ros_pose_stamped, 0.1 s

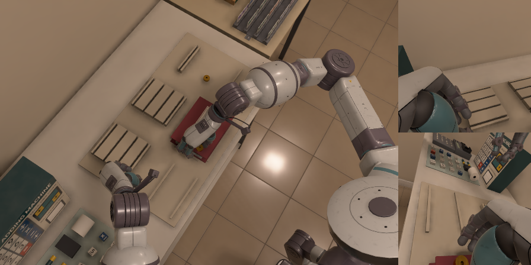R 676 14 72, 0 0 -100, 37 93 0, 42, tips 22 24 154, 34 86 155, 9 86 154. L 739 260 207, -2 -46 -89, -99 -14 9, 17, tips 21 -39 153, 30 -76 155, 6 -76 155. Base. Camera 413 494 1386, 20 -37 -91, -76 -64 9
right_pose: {position: {x: 0.6756, y: 0.0143, z: 0.0720}, orientation: {x: -0.190, y: -0.982, z: 0.001, w: 0.001}}
right_gripper: {position: 0.0416}
right_thumb: {thumb_x: 0.0220, thumb_y: 0.0245, thumb_z: 0.1538}
right_index: {index_x: 0.0338, index_y: 0.0865, index_z: 0.1549}
right_middle: {middle_x: 0.0089, middle_y: 0.0865, middle_z: 0.1541}
left_pose: {position: {x: 0.7388, y: 0.2600, z: 0.2073}, orientation: {x: 0.742, y: -0.627, z: 0.147, w: 0.187}}
left_gripper: {position: 0.0166}
left_thumb: {thumb_x: 0.0210, thumb_y: -0.0392, thumb_z: 0.1532}
left_index: {index_x: 0.0298, index_y: -0.0761, index_z: 0.1546}
left_middle: {middle_x: 0.0056, middle_y: -0.0763, middle_z: 0.1546}
base: {forward: 0.0000, left: 0.0000, turn_left: 0.000}

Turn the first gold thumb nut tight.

right_pose: {position: {x: 0.6760, y: 0.0155, z: 0.0721}, orientation: {x: -0.191, y: -0.982, z: 0.001, w: 0.002}}
right_gripper: {position: 0.0254}
right_thumb: {thumb_x: 0.0230, thumb_y: 0.0324, thumb_z: 0.1528}
right_index: {index_x: 0.0336, index_y: 0.0862, index_z: 0.1549}
right_middle: {middle_x: 0.0089, middle_y: 0.0857, middle_z: 0.1541}
left_pose: {position: {x: 0.7386, y: 0.2601, z: 0.2075}, orientation: {x: 0.742, y: -0.627, z: 0.146, w: 0.187}}
left_gripper: {position: 0.0165}
left_thumb: {thumb_x: 0.0211, thumb_y: -0.0388, thumb_z: 0.1530}
left_middle: {middle_x: 0.0056, middle_y: -0.0759, middle_z: 0.1546}
base: {forward: 0.0002, left: -0.0001, turn_left: 0.000}
